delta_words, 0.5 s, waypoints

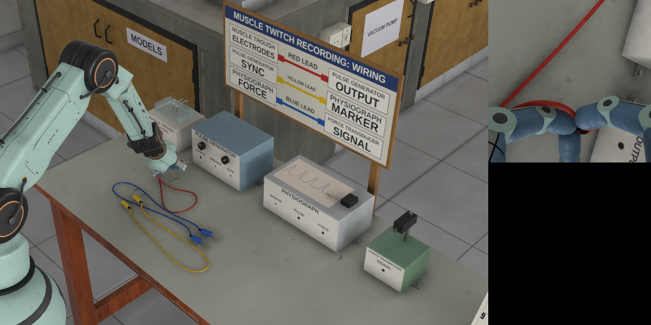R -214 1271 1720, 16 80 58, 77 -47 44, 2, tips 0 -2 133, 11 7 133, -10 6 132. Base. Camera 1308, 0 59 81, 100 -1 0

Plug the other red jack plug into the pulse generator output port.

R right 10 down 1 near 5 tipnear 5 ccw 20 tipright 4 close 2t500504497i496497498m502499499 B500500500
